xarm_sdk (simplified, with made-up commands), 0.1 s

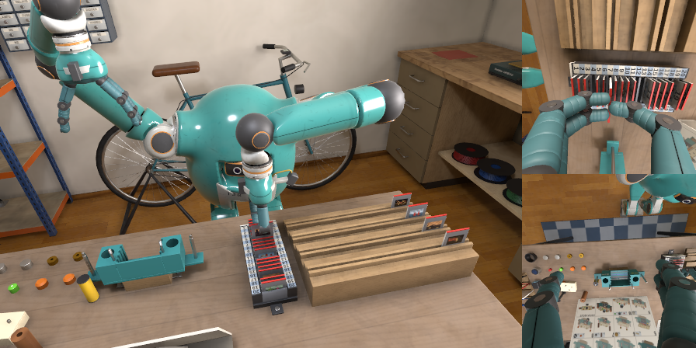R 311 -310 324, 0 0 -100, 0 100 0, 126, tips 0 -75 146, 12 74 147, -12 74 147. L 457 -1 90, -1 -1 -100, 100 -1 -1, 0, tips 0 9 128, 12 -6 130, -12 -7 130. Base. Camera 1010 -64 598, -83 11 -55, 17 98 -6
right.set_servo_cartesian([311.3, -310.1, 324.4, -180.0, 0.1, 180.0])
right.set_gripper_position(850)
right.move_thumb(0.0, -74.9, 145.6)
right.move_index(11.5, 73.6, 146.7)
right.move_middle(-11.5, 73.6, 146.7)
left.set_servo_cartesian([456.8, -1.1, 90.2, -179.5, 0.3, 89.6])
left.set_gripper_position(0)
left.move_thumb(0.0, 8.5, 128.3)
left.move_index(11.5, -6.4, 130.2)
left.move_middle(-11.5, -6.5, 129.8)
base.move(0.0, 0.0, 0.0)

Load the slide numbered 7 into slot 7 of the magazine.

right.set_servo_cartesian([311.3, -310.2, 324.3, -180.0, 0.1, 180.0])
left.set_servo_cartesian([457.3, -0.9, 88.4, -179.5, 0.4, 89.6])
left.move_thumb(0.0, -0.4, 122.0)
left.move_index(11.5, 2.5, 125.1)
left.move_middle(-11.5, 1.3, 125.5)
base.move(0.0, -0.1, 0.0)
